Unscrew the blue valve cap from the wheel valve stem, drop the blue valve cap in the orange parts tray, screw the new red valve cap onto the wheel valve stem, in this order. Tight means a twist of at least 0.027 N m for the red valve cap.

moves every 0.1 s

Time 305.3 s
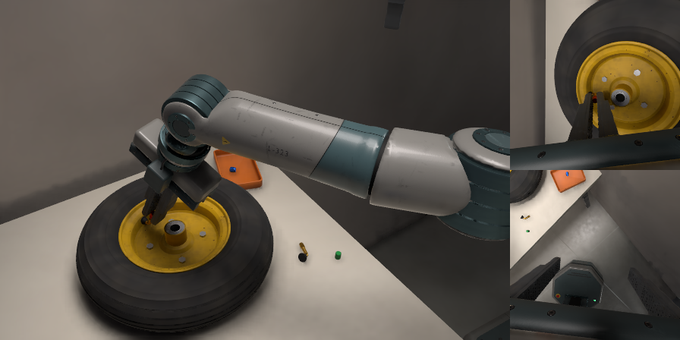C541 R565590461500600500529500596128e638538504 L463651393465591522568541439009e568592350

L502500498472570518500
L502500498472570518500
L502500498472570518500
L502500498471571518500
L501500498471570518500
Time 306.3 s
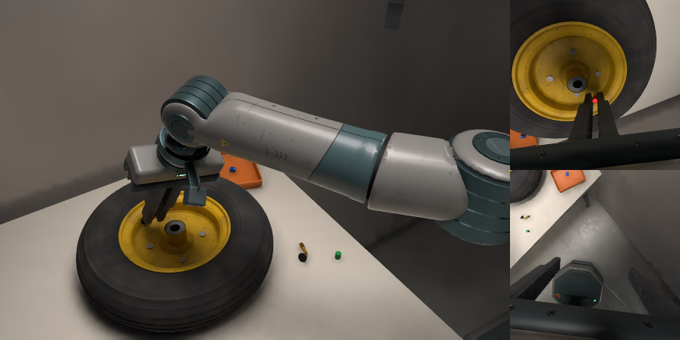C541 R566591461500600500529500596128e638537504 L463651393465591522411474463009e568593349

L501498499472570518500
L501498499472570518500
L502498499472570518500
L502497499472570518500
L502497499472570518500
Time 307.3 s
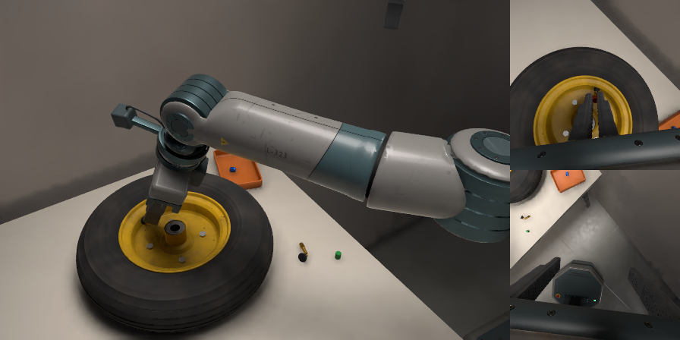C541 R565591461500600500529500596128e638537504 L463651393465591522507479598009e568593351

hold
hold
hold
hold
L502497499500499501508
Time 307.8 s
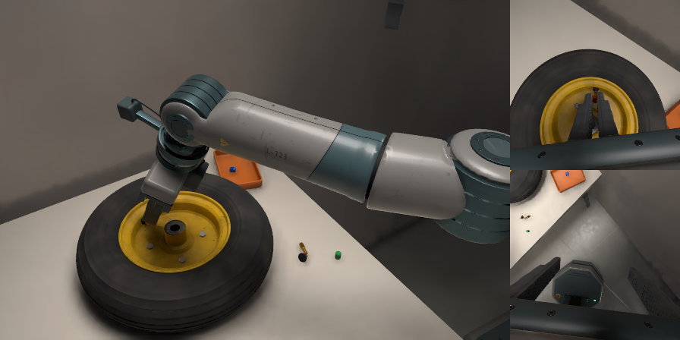C541 R565591461500600500529500596128e638537504 L463651393465591522525486596009e568593351

hold
L503498499501496500500
L504499499508479495500
L504499500516459490500e502499507
L504499500523442486500e502499506
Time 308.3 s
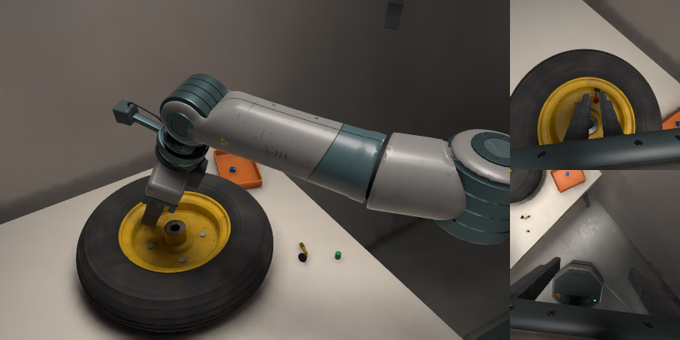C541 R565591461500600500529500596128e638537504 L463650393464591522507479598017e568593350

L503499500526434484500e501499506
Re496503499 L504499500528431484500
L504499499528430483500e502501506
L504501499528430483500
L503498500528429483500
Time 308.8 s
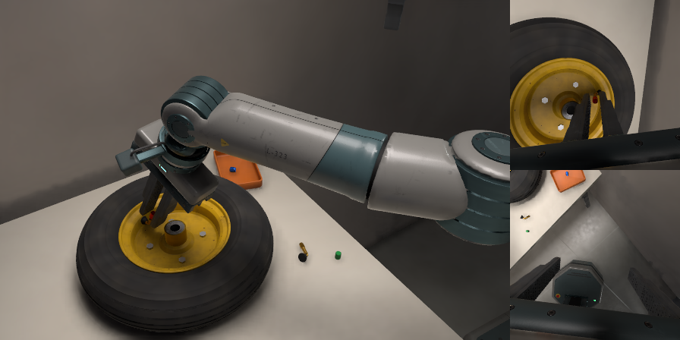C541 R565591461500600500529500596128e638537504 L463651393464591522426458552017e568592350

L503497500528429483500
L504498500528430483500
L504499499528430483500
L504500499528430483500
L504499499528429483500
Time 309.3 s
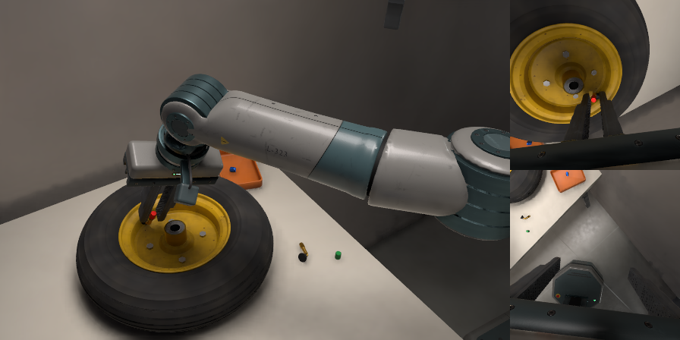C541 R565591461500600500529500596128e638537504 L463651393464591522414477455017e568593351

L504499499528429483500
L504499499528429483500e502499505
L504499499528430483500
L503498499528430483500
L503498500528430483500
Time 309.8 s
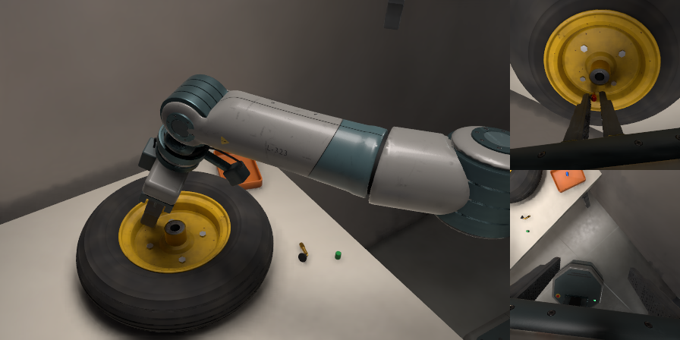C541 R565591461500600500529500596128e638537504 L463651393464591521479514403017e568592351

L504499500528429483500
L504500500528429483500
L504500500528429484500
L504499499528430484500
L504499499528430484500
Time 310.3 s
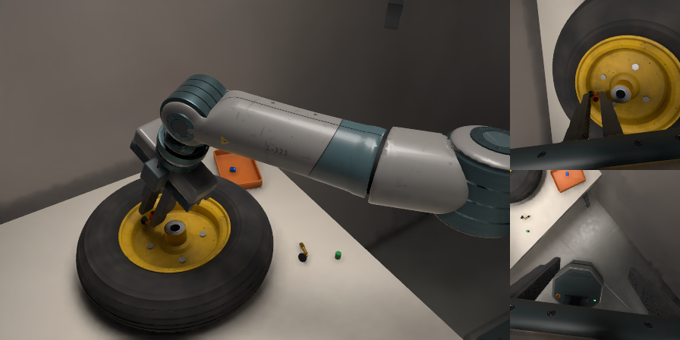C541 R565591461500600500529500596128e638537504 L463651393464591521574542448017e568592351

L504499499529430483500e500500505
L504499500529430483500
L503498500528429483500
L504498500528429483500
L504499499527433484500
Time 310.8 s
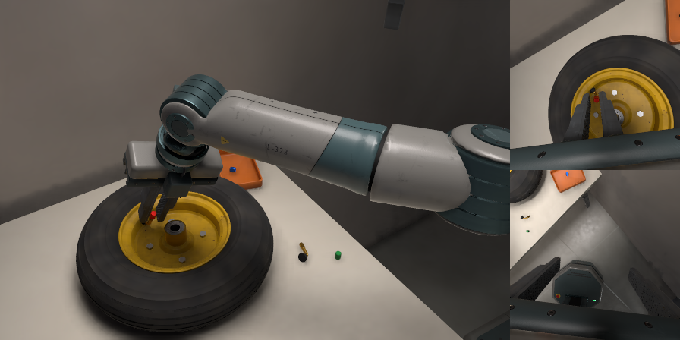C541 R565591461500600500529500596128e638537504 L463651393464591522586523545017e568591352

L504499499520451489500
L503499499512471494500
L503499499505487497500
L503499500502495499493
hold
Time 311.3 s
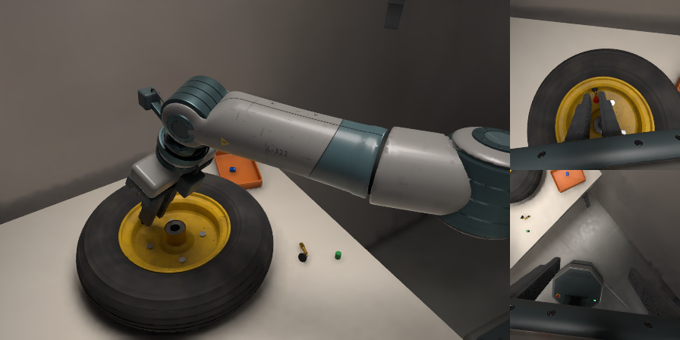C541 R565591461500600500529500596128e638537504 L463651393464591522560504580010e568592350

L503499498500500500497
hold
L503499498500500500497
hold
hold
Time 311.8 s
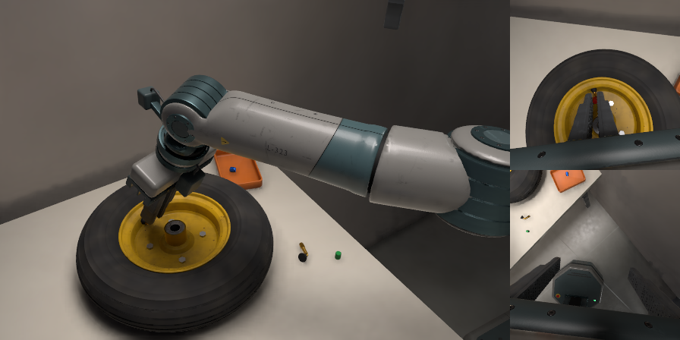C541 R565591461500600500529500596128e638537504 L463651393464591522560504580009e568592351

L503499498491521506500
L503499498483542511500
L503498498476559515500
L503498498473566517500
L503498497472569517500e502500507
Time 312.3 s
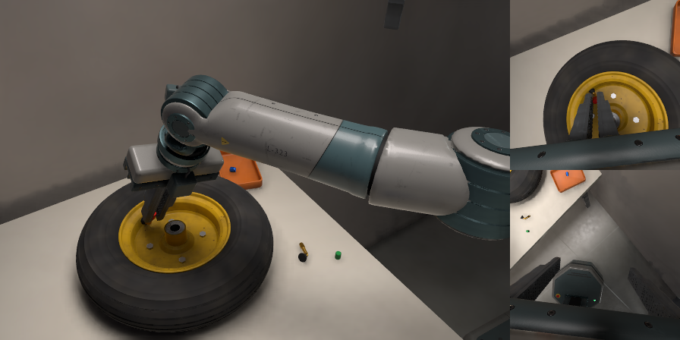C541 R565591461500600500529500596128e638537504 L463651394464591522589526538009e568592350

L503498497471570518500
L502498497471571518500
L502497497471571518500
L502497497471571518500
L501497497472570518500
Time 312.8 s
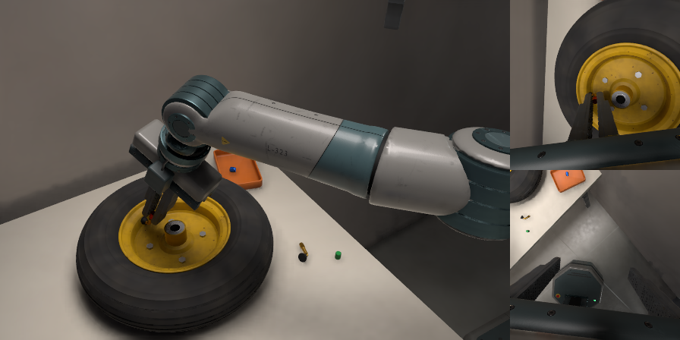C541 R565591461500600500529500596128e638537504 L463651394464591522576542450009e568592350

L501497497472570518500
L501496497472570518500
L501496498472571519500
L501496498472571519500
L501496498472571519500e500500506
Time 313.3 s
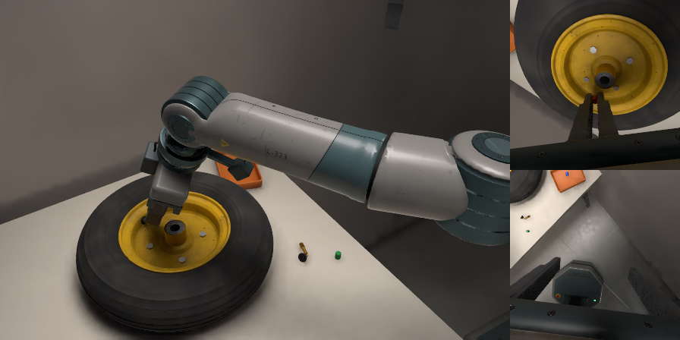C541 R565591461500600500529500596128e638537504 L464651393465591522492521402009e568593349

L501496498472571519500e500499509
Re498501498 L501496499471571519500e501500510
L501496499471570519500e500501508
L501496499471570518500e500502508
L502496500472570518500e500504509
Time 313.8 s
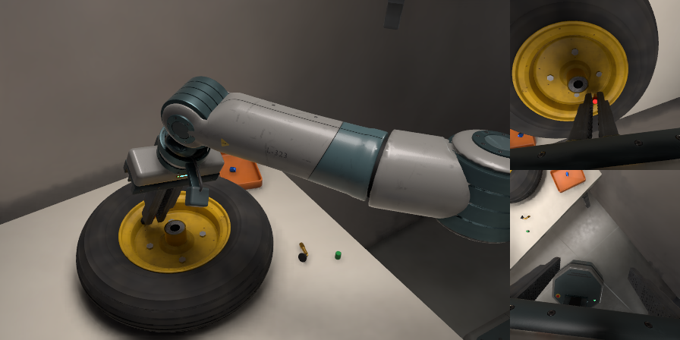C541 R565591461500600500529500596128e638537504 L463651393464591522412475460009e568592349

L502496500472571518500e500503508
L502496500472571518500e502502506
L502496500472571518500
L503496500472570518500
L503497500473570518500
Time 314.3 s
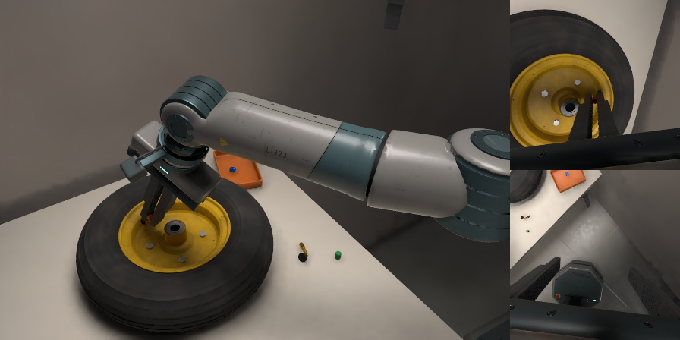C541 R565591461500600500529500596128e638537504 L463651393464591521423458549009e568592350

L503497500473570518500
L504497500472570517500
L504497499473567517500
L504497499480549512500
L504497499489529507500
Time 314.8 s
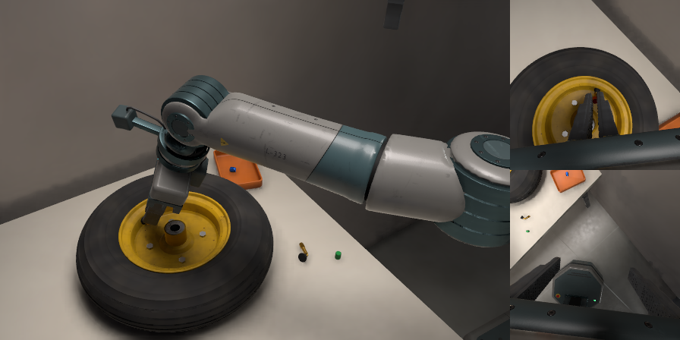C541 R565591461500600500529500596128e638537504 L463651393464591522511481598009e568593349

hold
hold
hold
hold
hold
L504497498500500500508
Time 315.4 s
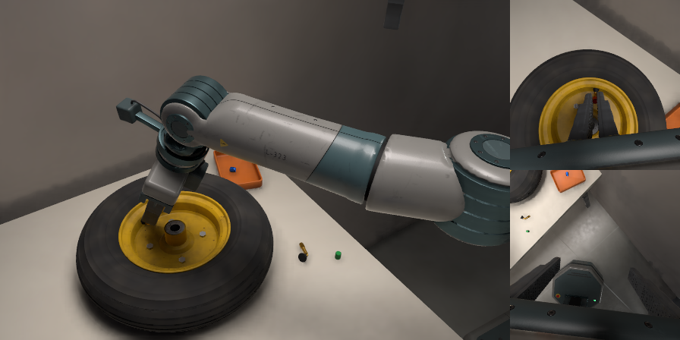C541 R565591461500600500529500596128e638537504 L463651393464591522523485596009e568593350

hold
hold
hold
hold
hold
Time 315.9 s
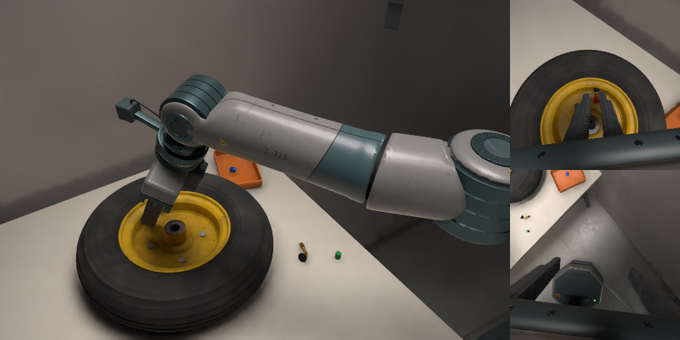C541 R565591461500600500529500596128e638537504 L463650393464591522523485596017e568593350

L504500500501496500500
L503501500508479495500
L503500500516459490500
L504499500523443486500e501499507
L504499500526434484500
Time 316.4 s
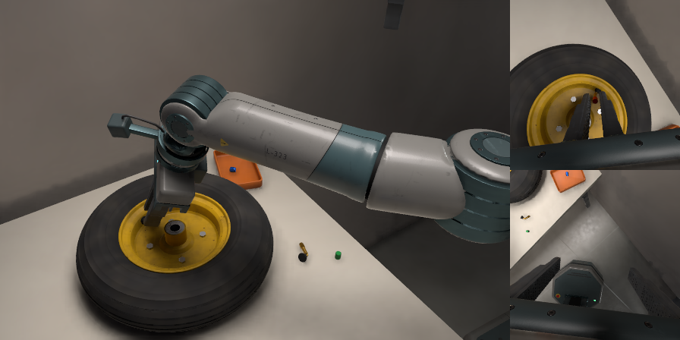C541 R565591461500600500529500596128e638537504 L463651393464591522489472595017e568593351

L504498499527431484500
L504499499528430483500
L504499499528430483500
L504499499528430483500
L504499500528430483500
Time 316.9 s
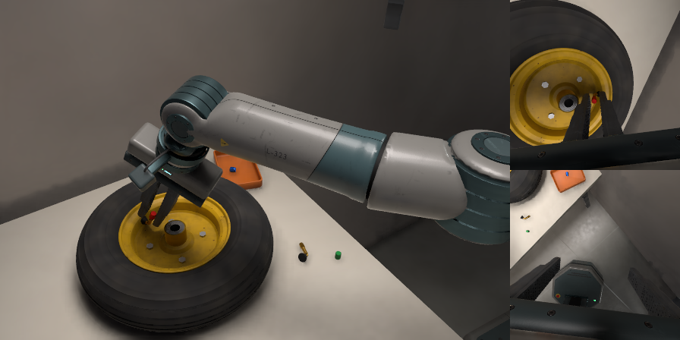C541 R565591461500600500529500596128e638537504 L463651393464591522415458532017e568593350

L504499500528430483500
L504499500528430483500e501499507
L504499499528429483500
L503498499528429483500
L503498499528430483500
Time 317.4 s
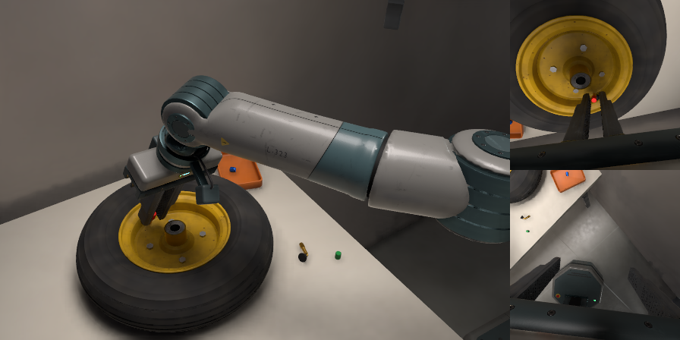C541 R565591461500600500529500596128e638537504 L463651393464591522430489429017e568592349

L504499500528430483500
L504499500528430483500
L504499500528430483500
L503499499528430483500
L504499499528430483500e501500507
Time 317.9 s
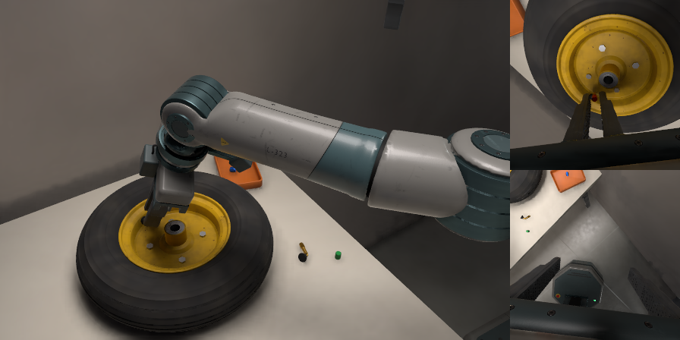C541 R565591461500600500529500596128e638537504 L463651393464591522518530406017e568593350

L504499499528429483500
L504498499528429483500
L504498499528429483500
L504499500528430484500
L503500500528430484500
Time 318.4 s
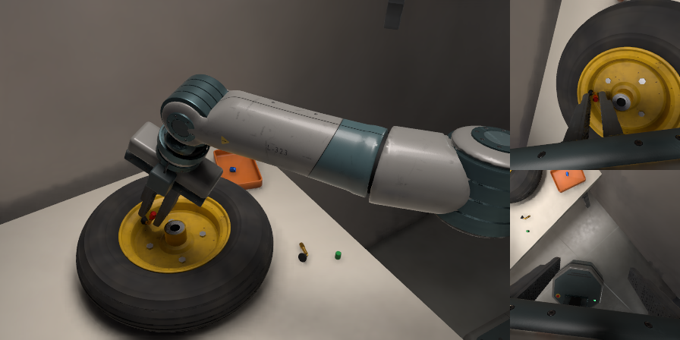C541 R565591461500600500529500596128e638537504 L463651393464591521588541476017e568592351

L503499499528430484500
L503499499529430483500
L504499500529430483500e500499507
L504499500527433484500e500500507
L503498500520450488500
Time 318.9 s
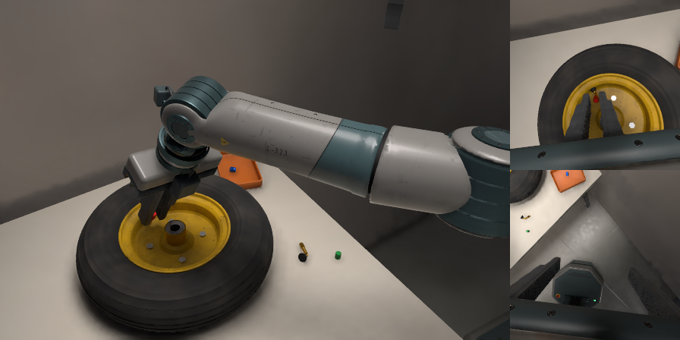C541 R565591461500600500529500596128e638537504 L463651393464591522572512568017e568591350

hold
hold
L504499499501496499493
hold
L503499498500499501497
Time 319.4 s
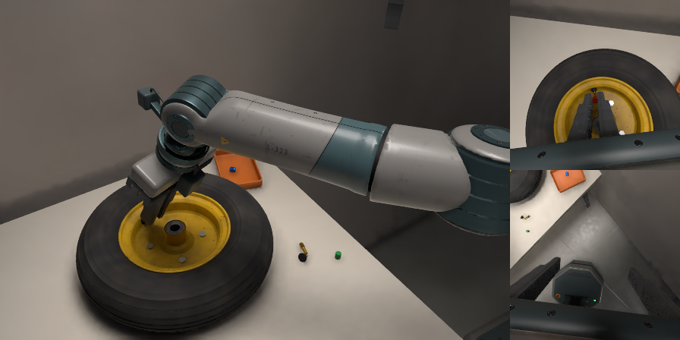C541 R565591461500600500529500596128e638537504 L463651393464591522560504580010e568591351

hold
L503499498500500501497
hold
hold
hold
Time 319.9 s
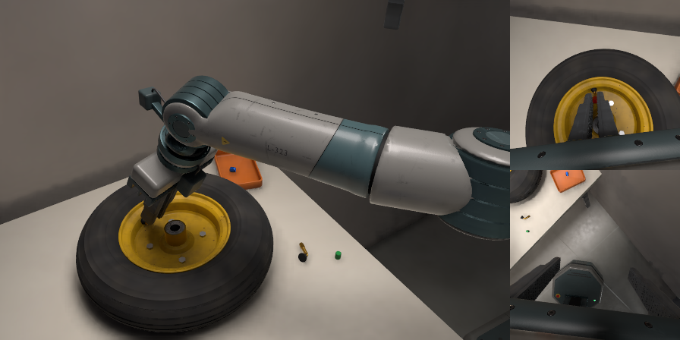C541 R565591461500600500529500596128e638537504 L463651393464591522559504580009e568591349

L503499498491521505500
L503498498483542510500
L503498498476559514500
L503498498473566516500
L503498498472569517500
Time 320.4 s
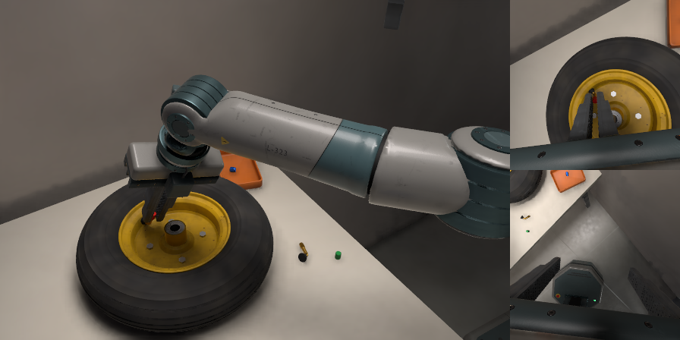C541 R565591461500600500529500596128e638537504 L463651393464591522589525539009e568592350

L503498498472570518500
L503498497472571518500e499501503
L503497497472571518500
L502497497471571518500
L502497497471571518500
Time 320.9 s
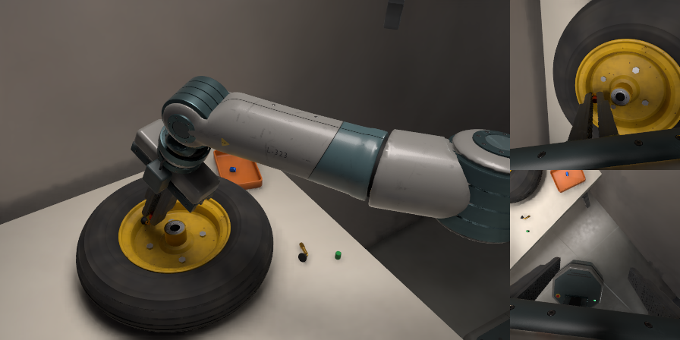C541 R565591461500600500529500596128e638537504 L463651393464591522563541434009e568592349

L502497498471571518500
L502497498472571518500
L502497498472571518500
L502497498472571518500
L502496498471570518500e502499507
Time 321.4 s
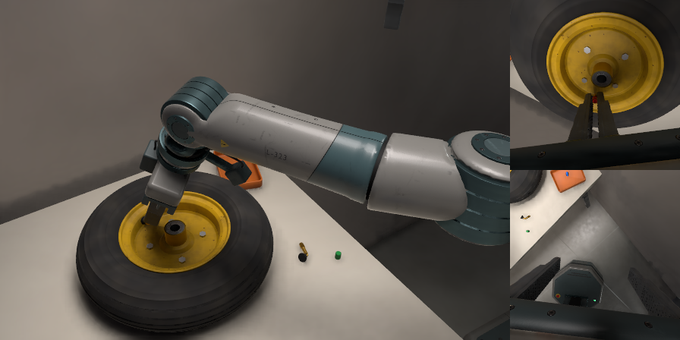C541 R565591461500600500529500596128e638537504 L463651393465591522472513405009e568593349

L502496498471570519500
L502496499472571519500
L502496499472571518500
L502496499472571518500
L502496499472570518500
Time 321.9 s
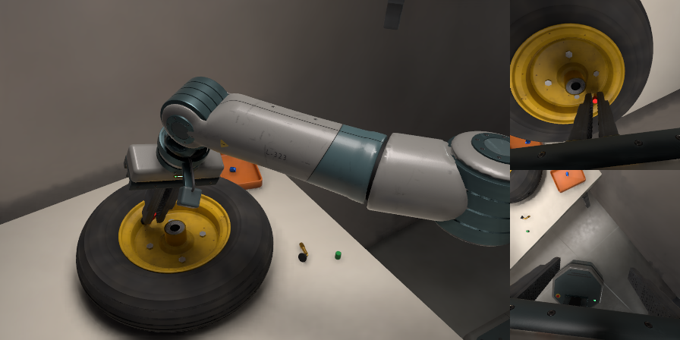C541 R565591461500600500529500596128e638537504 L463651393465591522409472471009e568593349

L502497499472570518500
L503497499472570518500
L503497499472570518500e500500508
L503497499472570518500
L503497499472570518500
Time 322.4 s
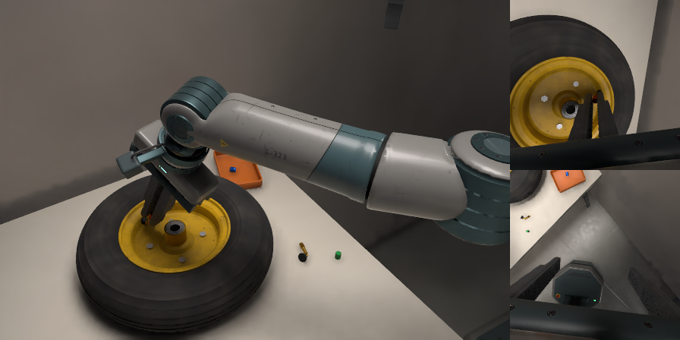C541 R565591461500600500529500596128e638537504 L463651393464591522429458557009e568593349

L503497499472571518500
L504497499472571518500
L504497499473567517500
L504497499480549512500
L504497499488529507500
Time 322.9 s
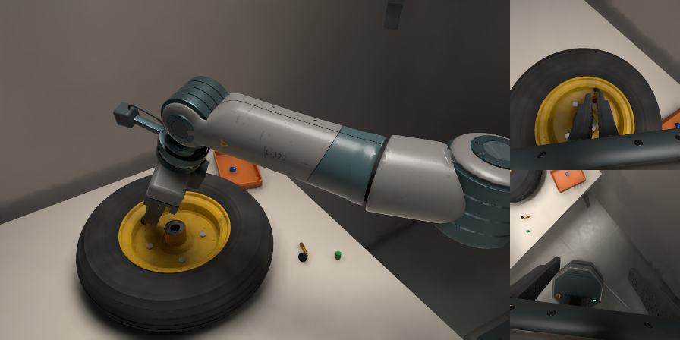C541 R565591461500600500529500596128e638537504 L463651393464591522517483597009e568593349

hold
hold
hold
hold
L504497498500499500508
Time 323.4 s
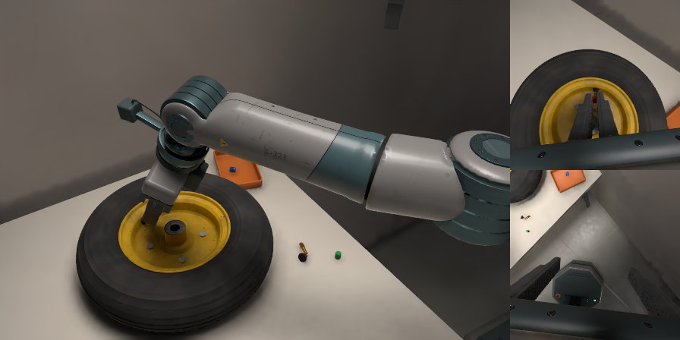C541 R565591461500600500529500596128e638537504 L463651393464591522524486596009e568593350

hold
L504499499502496499500
L504500500508479495500
L504501500516459490500
L504500500523442487500e499500503
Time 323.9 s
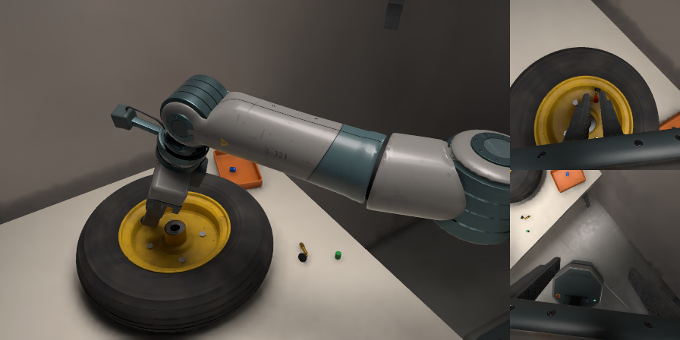C541 R565591461500600500529500596128e638537504 L463651393464591522498476597017e568593350

Re497502499 L504499500526434485500e500499504
L503498499527431484500e501499505
L503497499528430483500
L504500499529430483500
L504501500528430483500
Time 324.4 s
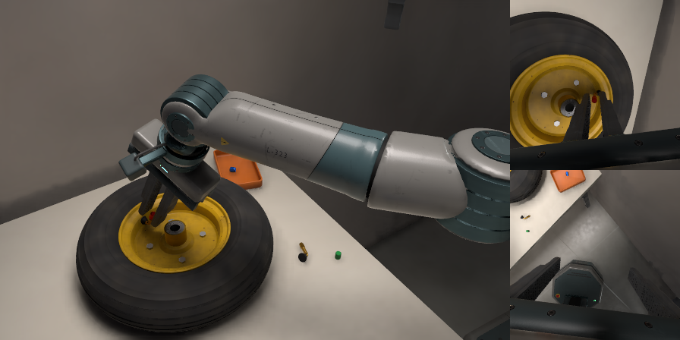C541 R565591461500600500529500596128e638536504 L463651393464591522420458542017e568592350

L504500499528430483500
L503499500528429483500
L504498500528429483500
L504499500528429483500e502500507
L504499499528430483500e501500507
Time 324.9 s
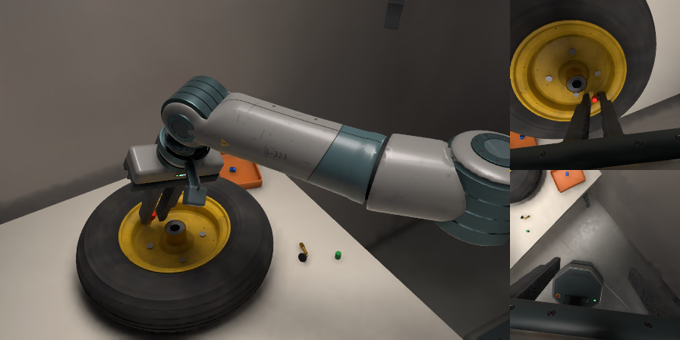C541 R565591461500600500529500596128e638536504 L463651393464591522419481445017e568593349

L503498499528430483500e502499509
L503498499528430483500
L503498499528429483500
L504499499528429483500
L504499499528429483500
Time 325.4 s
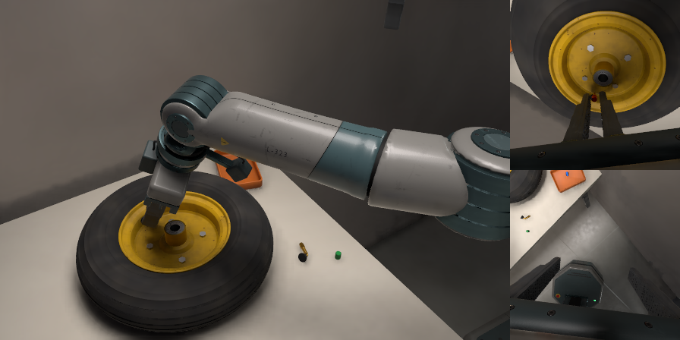C541 R565591461500600500529500596128e638536504 L463651393464591522499523403017e568592350

L504499499528430483500
L503499499528430484500
L503499500528430484500e502499505
L503499500528430484500
L503498500529429483500
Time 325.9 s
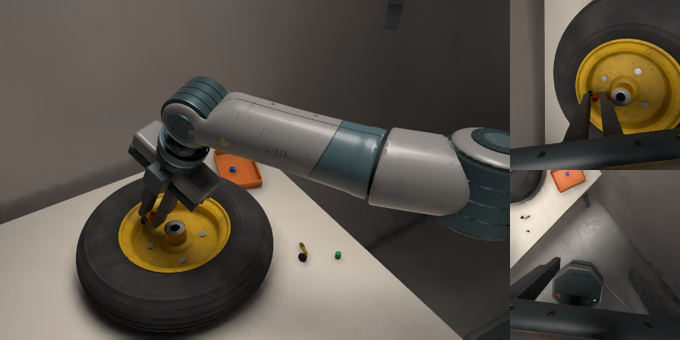C541 R565591461500600500529500596128e638537504 L463651393464591521580542457017e568592350

L504498500529429483500
L504499499529429483500
L504500499528430483500
L503499499528430483500
L504499499527433484500
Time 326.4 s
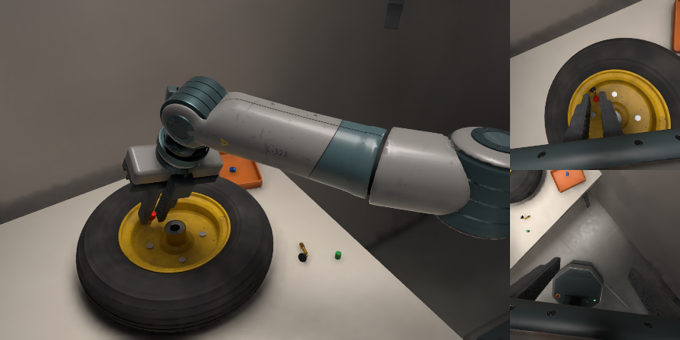C541 R565591461500600500529500596128e638537504 L463651393464591522582519554017e568592350

L504499500520450488500
hold
hold
L503499500502496499493
hold
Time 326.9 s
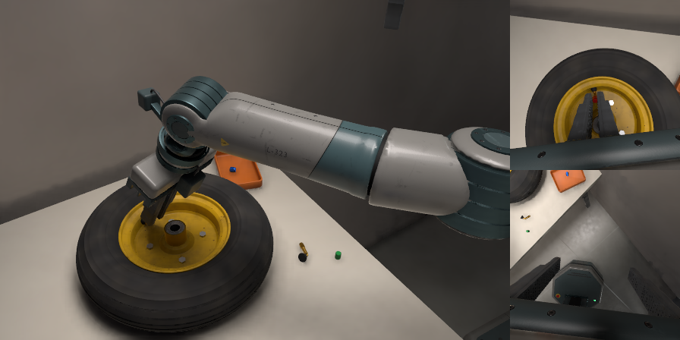C541 R565591461500600500529500596128e638537504 L463651393464591522560504580011e568592350

L503498498500499501497
hold
L503498498500500501497
hold
hold
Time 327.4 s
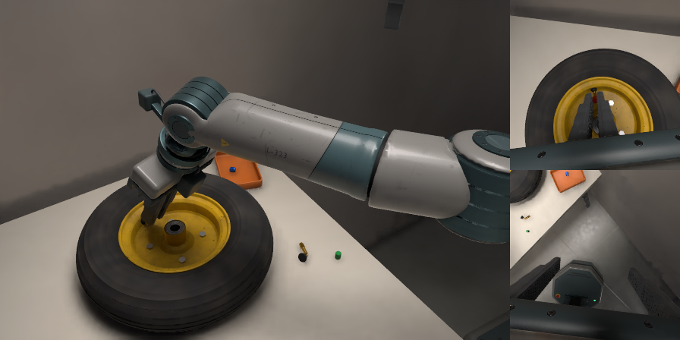C541 R565591461500600500529500596128e638537504 L463651393464591522559504580009e568592349

hold
L503498498491521505500
L503498498483542511500
L503498498476559515500e500501509
L503498498473567517500
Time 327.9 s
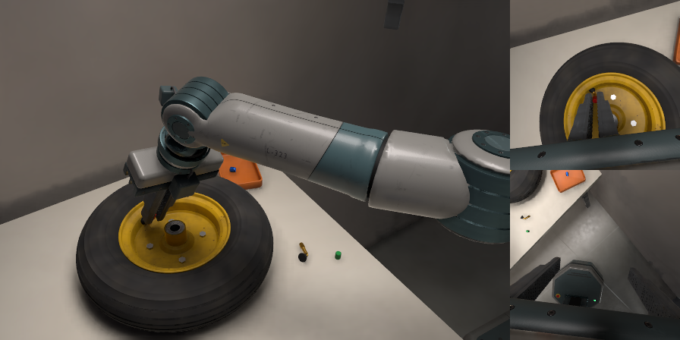C541 R565591461500600500529500596128e638537504 L463651393464591522581518556009e568592349

L503498498471569517500
L503498498471570518500
L503497498471571518500
L503497498472571518500
L503497497471571517500
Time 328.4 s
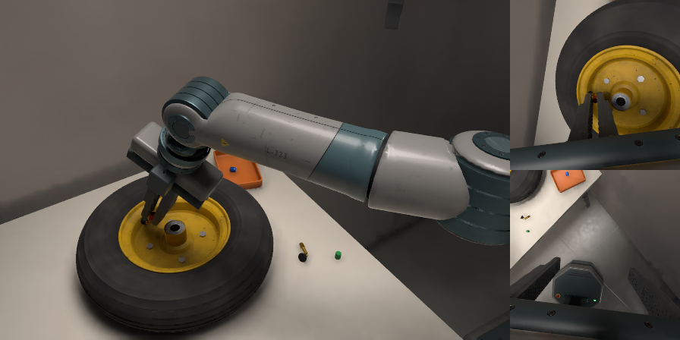C541 R565591461500600500529500596128e638537504 L463651393464591522581542460009e568592349

L503497498471571518500
L503497498471571518500e500501509
L502497498472571518500
L502497498471571518500
L502497498471570518500
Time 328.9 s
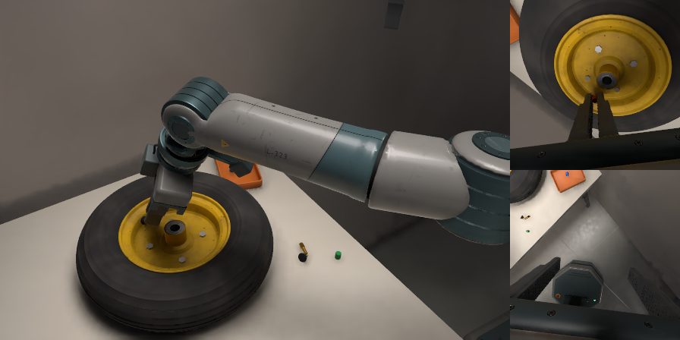C541 R565591461500600500529500596128e638537504 L463651393464591522491520403009e568592349

L502497498471570518500
L502497498472570518500
L502497498472571518500
L503497498471571518500e500500507
L503497498471571518500
